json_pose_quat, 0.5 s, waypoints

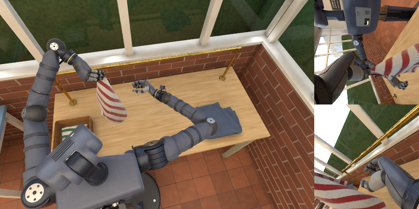R 547 -252 349, 19 98 -7, 98 -19 0, 31, tips 16 26 124, 21 71 125, 4 72 125, -12 71 121, -27 73 109. L 502 -86 572, 3 -77 -64, 100 0 6, 0, tips 15 -43 124, 21 -52 126, 4 -48 125, -13 -47 122, -27 -49 109. Base. Camera -104 -151 1273, 46 -19 -87, -32 -95 3
{"right": {"position": [0.547, -0.252, 0.349], "rotation": [0.432, -0.566, -0.465, -0.526], "gripper": 0.031, "thumb": [0.016, 0.026, 0.124], "index": [0.021, 0.071, 0.125], "middle": [0.004, 0.072, 0.125], "ring": [-0.012, 0.071, 0.121], "little": [-0.027, 0.073, 0.109]}, "left": {"position": [0.502, -0.086, 0.572], "rotation": [0.317, 0.650, 0.631, -0.283], "gripper": 0.000, "thumb": [0.015, -0.043, 0.124], "index": [0.021, -0.052, 0.126], "middle": [0.004, -0.048, 0.125], "ring": [-0.013, -0.047, 0.122], "little": [-0.027, -0.049, 0.109]}, "base": [0.000, 0.000, 0.000]}

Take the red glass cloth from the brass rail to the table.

{"right": {"position": [0.561, -0.146, 0.367], "rotation": [0.522, -0.477, -0.527, -0.471], "gripper": 0.032, "thumb": [0.015, 0.024, 0.124], "index": [0.021, 0.071, 0.126], "middle": [0.004, 0.070, 0.125]}, "left": {"thumb": [0.017, -0.064, 0.115], "index": [0.020, -0.037, 0.121], "middle": [0.005, -0.042, 0.122], "little": [-0.028, -0.049, 0.110]}}
